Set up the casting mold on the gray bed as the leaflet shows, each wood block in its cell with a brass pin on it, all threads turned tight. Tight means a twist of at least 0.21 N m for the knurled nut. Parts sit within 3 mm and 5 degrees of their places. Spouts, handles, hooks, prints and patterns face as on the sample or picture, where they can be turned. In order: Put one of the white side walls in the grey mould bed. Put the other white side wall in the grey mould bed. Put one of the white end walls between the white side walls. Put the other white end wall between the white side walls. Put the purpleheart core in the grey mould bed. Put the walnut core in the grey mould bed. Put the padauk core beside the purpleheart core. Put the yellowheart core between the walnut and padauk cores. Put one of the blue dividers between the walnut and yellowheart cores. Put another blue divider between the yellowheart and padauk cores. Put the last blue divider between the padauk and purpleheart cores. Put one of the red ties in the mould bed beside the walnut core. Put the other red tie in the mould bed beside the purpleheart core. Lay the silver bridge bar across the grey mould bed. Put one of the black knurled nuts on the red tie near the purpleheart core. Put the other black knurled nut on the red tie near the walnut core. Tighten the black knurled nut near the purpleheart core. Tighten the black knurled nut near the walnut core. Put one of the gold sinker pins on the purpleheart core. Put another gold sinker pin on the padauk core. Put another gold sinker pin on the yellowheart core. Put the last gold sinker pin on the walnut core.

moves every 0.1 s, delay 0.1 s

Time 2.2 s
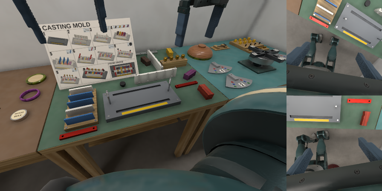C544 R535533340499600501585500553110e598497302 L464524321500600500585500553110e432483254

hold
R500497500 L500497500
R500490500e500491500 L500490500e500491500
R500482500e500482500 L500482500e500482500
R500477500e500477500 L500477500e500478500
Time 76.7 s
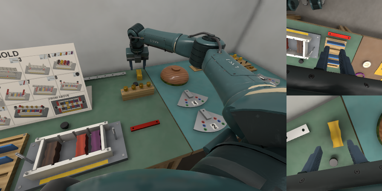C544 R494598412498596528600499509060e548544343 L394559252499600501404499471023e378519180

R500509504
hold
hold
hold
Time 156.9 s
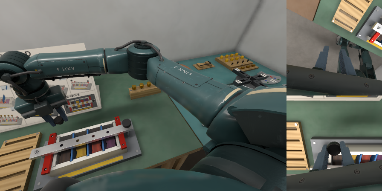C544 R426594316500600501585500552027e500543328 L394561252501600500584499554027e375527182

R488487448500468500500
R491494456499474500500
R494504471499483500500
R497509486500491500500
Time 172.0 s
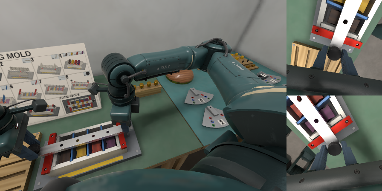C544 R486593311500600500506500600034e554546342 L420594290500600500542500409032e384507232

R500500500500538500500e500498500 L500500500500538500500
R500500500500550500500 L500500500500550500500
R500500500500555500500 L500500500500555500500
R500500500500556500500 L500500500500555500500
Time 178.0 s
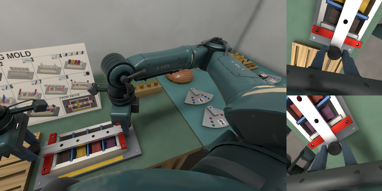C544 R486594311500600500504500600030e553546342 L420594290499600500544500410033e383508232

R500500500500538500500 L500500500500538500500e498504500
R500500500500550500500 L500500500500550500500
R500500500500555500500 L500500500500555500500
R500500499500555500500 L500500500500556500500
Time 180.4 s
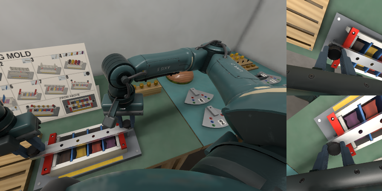C544 R486594311500600500400500509027e554548342 L420594289500600500592500539027e377523229

R500499500500544500500 L499499501500544500500
R500499500500532500500 L499499501500532500500
R500499500500518500500 L499499501500518500500
hold
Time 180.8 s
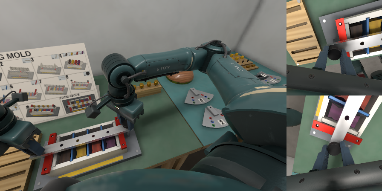C544 R486594311500600500420500560027e554548342 L420594289500600500599500485027e377525230

hold
R500499500500488500510 L500499501500488500510e501494500
R500499500500475500500 L500499501500474500500
R500499500500461500500 L500499500500460500500
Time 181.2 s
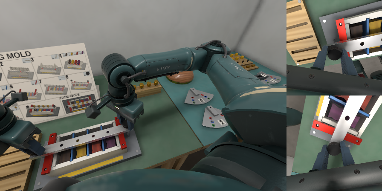C544 R486594311500600500416500555033e553548342 L420594290500600500600500491036e377524230

R500500500500450500500 L500500500500450500500
R500500500500445500500 L500500500500445500500e501495500
R500500500500444500500 L500500500500444500500
R500500500500444500500 L500500499500445500500
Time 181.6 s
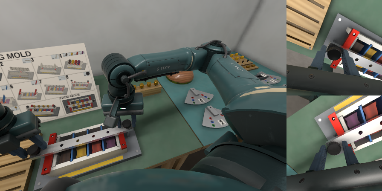C544 R486594311500600500401500484037e554548342 L420594290500600500579500561037e377523230

R500500500500444500500 L500500499500444500500e502495501
R500500500500445500500 L500500500500444500500
R500500500500445500500 L500500500500445500500
R500500500500445500500e500496500 L500500500500445500500e503495502
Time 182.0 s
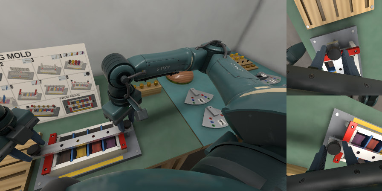C544 R486594311500600499445499417037e553548342 L420594290500600500509500600037e377521230

R500500500500444500500 L500500500500444500500
R500500500500444500500 L500500500500444500500
R500500500500444500500 L500500500499444500500e503493502
R500500500500444500500 L500500500499444500500
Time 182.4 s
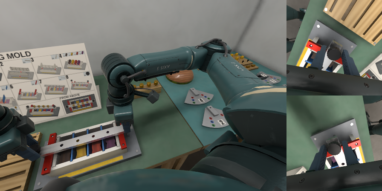C544 R486594311500600500515500401037e553547342 L420594290500600500440500580037e378519230

R500500500500445500500 L500500500500445501500
R500500500500445500500 L500500500500445501500
R500500499500444500500 L500500500500444500500e503492501
R500500500500444500500 L500500500500444500500
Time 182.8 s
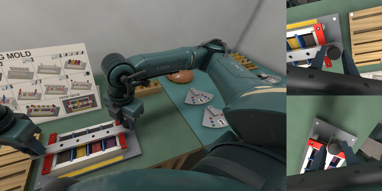C544 R486594311500600500583500444037e553547342 L420594290499600499400499510037e379517231

R500500500500443500500 L501499500500444500500
R500500500500444500500 L500500500500444500500
R500500500500445500500 L500500500500445501500e504491501
R500500500500444500500 L500500500499444501500
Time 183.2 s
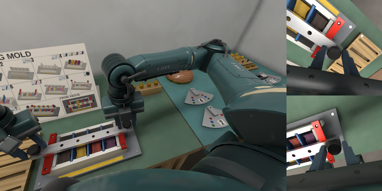C544 R486594311499600500594501534037e554547342 L420594290500600500434500425037e380514231

R501500500500444499500e501496501 L500500500500444500500
R500500500500444499500 L500500500500444500500
R499499500500447500500 L500500500500447500500e506489502
R500500500500456500500 L500500500500456500500
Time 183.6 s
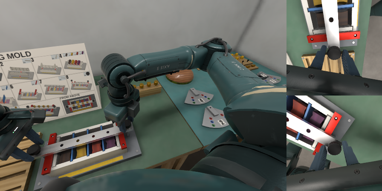C544 R486594311500600500547500588037e553546342 L420594290500600500500500400037e382510231

R501500500500470500463 L500499500500470500463
R500500500500494500500 L500500500500494500500
R500500500500518500500 L500500500500518500500
R500500500500538500500 L500500500500538500500
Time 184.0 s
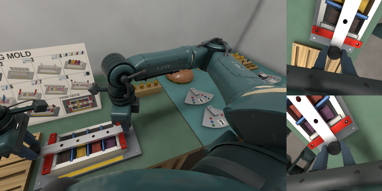C544 R486594311500600500511500599028e554546342 L420594290500600500537500407029e383507232

R500500500500550500500 L500500500500550500500
R500500500500555500500e500498500 L500500500500555500500
R500500500500556500500 L500500500500556500500
R500500500500556500500 L500500500500556499500e497507499
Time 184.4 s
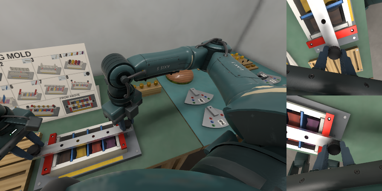C544 R486594311500600500567500574027e554546342 L420594290499600500476499403027e382511231

R500500500500556500500 L500500500500555499500
R500500500500556500500 L500500499500556500500
R500500500500556500500 L500500499500556500500
R500500500500556500500e500498500 L500500499500556500500e498505499
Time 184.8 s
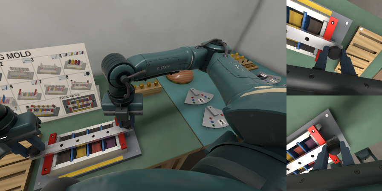C544 R486594311500600499599500489027e554547342 L420594290499600499407499462027e380514231

R500499500500556500500 L500500499500556499500
R500499500500556500500 L499500499500557499500
R500499500500556500500 L499500499500556499500e497504497
R500499500500556500500 L499500499500556499500
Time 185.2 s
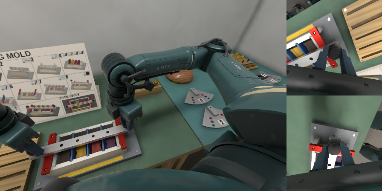C544 R486594311500600499559500419027e554546342 L420594290499600500410499543027e379517231

R500499500500556500500 L499500499500556499500
R500499500500556500500 L499500499500555500500
R500499500500556500500e499498500 L499500500499555500500e499505501
R500499500500556500500 L499499500499556500500
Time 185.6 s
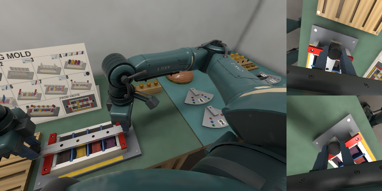C544 R486594311499600499490499400027e554547342 L420594290499600500461499592027e378520230

R500499500500556500500 L499499500500556500500
R500499500500555500500 L499499500500555500500e499502499
R500499500500556500500 L499499500500556500500
R500499500500556500500 L499499500500556500500
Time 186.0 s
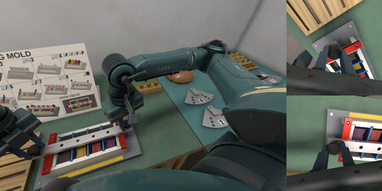C544 R486594311499600500414499448027e554547342 L420594289500600500551500586027e377522230

R500499500500556500500e499498500 L499499501500556500500
R500499500500556500500 L499499501500556500500e500503501
R500499500500555500500 L499499501500554500500
R500499500500544500500 L499499501500544500500
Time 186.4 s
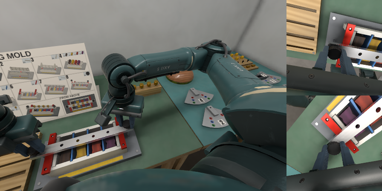C544 R486594311500600500402500519027e554547342 L420594289500600500596500529027e377524230

R500499500500532500500 L499499501501533500500
R500499500500517500500 L499499501501518500500e500498499
R500499500500506500500
hold
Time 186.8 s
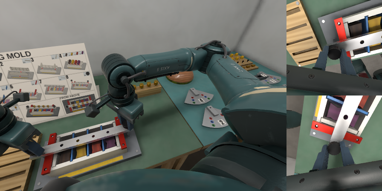C544 R486594311500600500423500564027e553548342 L420594289500600500598500480027e376525229

hold
R500499500500489500511 L500499501500489500510
R500499500500477500500 L500499501500476500500
R500499500500464500500 L500500500500463500500
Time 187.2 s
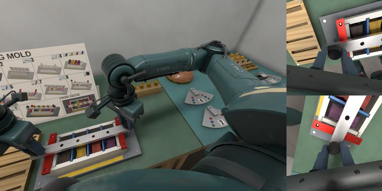C544 R486594311500600500416500555032e553548342 L420594290500600500600500491037e377525230

R500500500500454500500 L500500500500453500500e501495500
R500500500500448500500 L500500500500448500500
R500500500500447500500 L500500500500448500500
R500500500500448500500 L500500500500448500500e501494499
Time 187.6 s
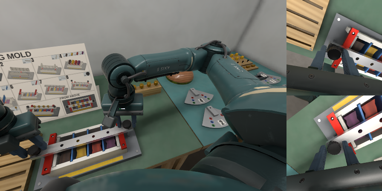C544 R486594311500600500401500489038e554548342 L420594290500600500583500556037e377523230

R500500500500448500500 L500500500500448500500
R500500500500448500500e499495500 L501500500500448500500
R500500500500448500500 L500500499500447500500
R500500500500447500500 L500500499500447500500
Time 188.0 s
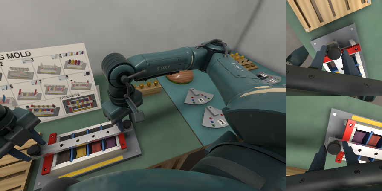C544 R486594311500600500429499430038e554547342 L420594290500600500529500596037e377521230

R500500499500448500500 L500500500500448500500e502494501
R500500499500448500500 L500500501500448500500
R500500500500448500500 L500500501500448500500
R500500500500448500500 L500500500499448500500
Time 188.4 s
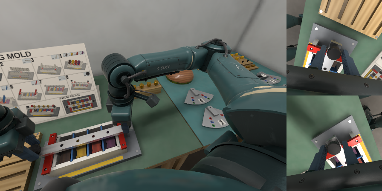C544 R486594311500600500509500400038e554547342 L420594290499600500444500583037e378519230

R500500500500448500500 L500500500499448500500e503494502
R500500500500448500500 L500500499500448501500
R500500500500448500500 L500499499500448501500
R500500500500448500500 L500499500500448500500e503493501
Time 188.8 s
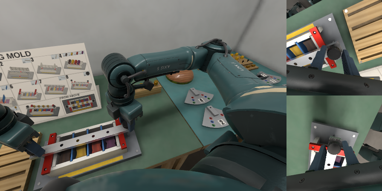C544 R486593311500600500576500435038e554547342 L420594289499600500402499521037e379517231

R500500500500447500500 L500500500500448500500
R500500500500448500500 L500500500500448500500
R500500500500448500500 L500500500500448500500e503493501
R500500500500448500500 L500500500500448500500
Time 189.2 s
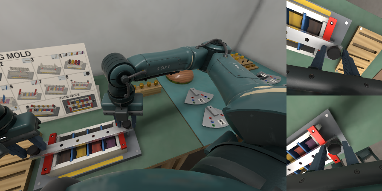C544 R486593311499600500600501508038e554547342 L420594290500600500416500446037e380515231

R500500500500448500500 L500500500500448500500
R500500500500448500500e499496500 L500501500500448500500
R500500500500449499500 L500500500499449500500e505491502
R500500500500459500500 L500500500499459500500
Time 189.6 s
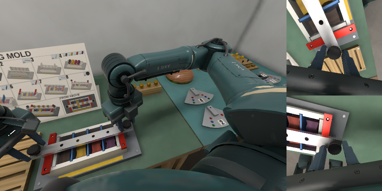C544 R486593311500600499566501576038e554546342 L420594290500600500478500402037e381512231

R500500500500472500462 L500500500500472501463
R500500500501494500500 L500500500500494501500
R500499500501517500500 L500499500500517500500
R500499500500535500500 L500499500500535499500
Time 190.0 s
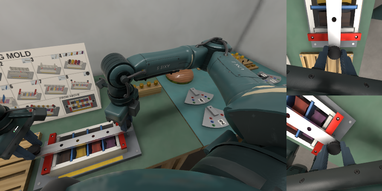C544 R486594311500600500540500592029e553546342 L420594290499600500508500400028e382509231

R500499500500547500500 L500499500500546499500
R500499500500552500500 L500499500500551500500e497505499
R500499500500551500500 L500499500500552500500
R500499500500552500500 L500499499500552500500
